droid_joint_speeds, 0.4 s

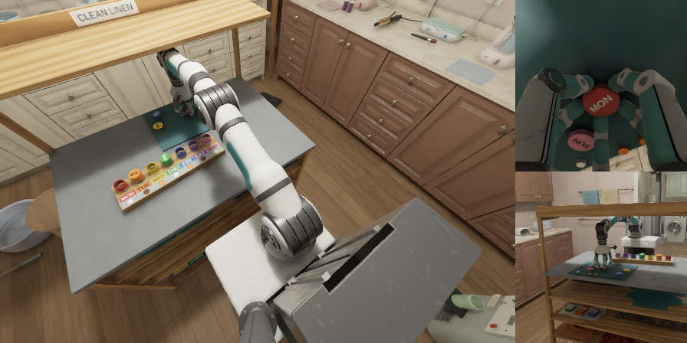R joints 1 64 39 0 76 0, 804 -12 29, 2 -1 -100, 100 -2 2, 38, tips 0 -27 147, 25 -8 147, 16 22 146, -16 22 147, -26 -9 147. Torso joints 585. Base. Camera 0 147 676, 43 -30 -85, -58 -82 0

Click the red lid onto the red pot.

[-0.18, -0.47, 0.82, -0.03, -0.40, 0.20, 0.86, 0.000, 0.023, -0.012, -0.027, 0.008, -0.017, -0.020, -0.025, -0.018, 0.019, -0.024, -0.019, 0.030, 0.008, -0.018, 0.000, 0.000, 0.000, 0.000]
